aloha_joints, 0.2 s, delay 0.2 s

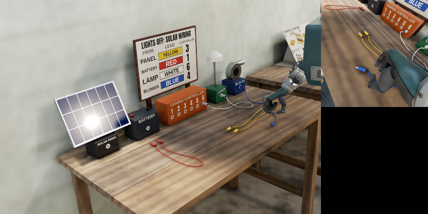R joints 14 90 -72 120 -13 -3 99, 301 -257 43, -10 32 -94, 95 32 1, 13, tips 17 28 107, 18 67 108, 6 44 74, -10 40 66, -21 39 59. Torso joints 780. Base. Camera -142 1358 770, 53 -76 -37, -84 -54 -8
[0.245, 1.572, -1.249, 2.094, -0.231, -0.060, 1.725, 0.13, 0.017, 0.028, 0.107, 0.018, 0.067, 0.108, 0.006, 0.044, 0.074, -0.010, 0.040, 0.066, -0.021, 0.039, 0.059, 0.780, 0.000, 0.000, 0.000]

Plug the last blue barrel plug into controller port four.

[0.310, 1.560, -1.313, 2.093, 0.033, -0.048, 1.429, 0.13, 0.017, 0.027, 0.106, 0.018, 0.066, 0.108, 0.006, 0.044, 0.074, -0.010, 0.040, 0.066, -0.022, 0.039, 0.059, 0.780, 0.000, 0.000, 0.000]
